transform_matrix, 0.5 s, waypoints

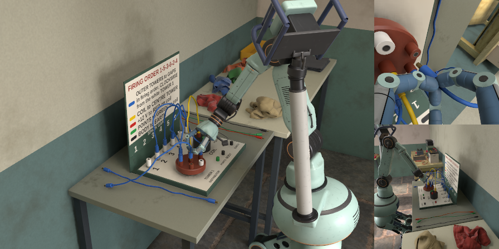R 384 118 144, 34 67 -66, 21 63 75, 2, tips 0 -6 129, 9 3 134, -11 4 134. Base. Camera -289 1432 1048, 41 -78 -47, -88 -47 0
matrix: -0.916 0.210 0.341 0.384 0.394 0.627 0.672 0.118 -0.072 0.750 -0.657 0.144; gripper: 0.002; thumb: 0.000 -0.006 0.129; index: 0.009 0.003 0.134; middle: -0.011 0.004 0.134
base: 0.000 0.000 0.000

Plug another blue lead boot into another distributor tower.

matrix: -0.918 0.257 0.300 0.380 0.395 0.583 0.710 0.118 0.008 0.771 -0.637 0.137; gripper: 0.000; thumb: 0.000 -0.002 0.128; index: -0.005 -0.003 0.123; middle: 0.002 -0.002 0.123
base: 0.000 0.000 -0.001
